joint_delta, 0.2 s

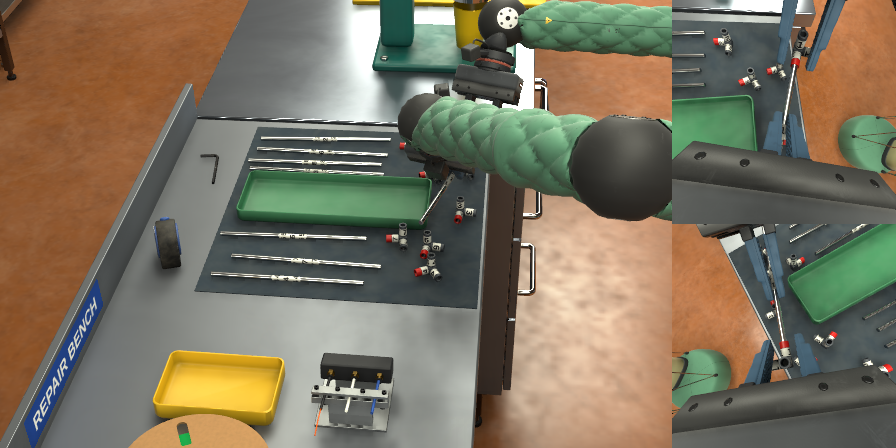R joints 78 -15 -69 41 -81 79 -66, 855 431 978, -29 56 -78, 89 46 0, 30. L joints -52 116 31 93 -37 45 -68, 813 513 969, 28 -54 -80, -89 -46 0, 7. Torso joints 652. Camera -307 1536 1990, 66 -46 -60, -60 -80 -5

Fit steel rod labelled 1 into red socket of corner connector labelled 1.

R501499501498501501499500 L500500500500500500500493
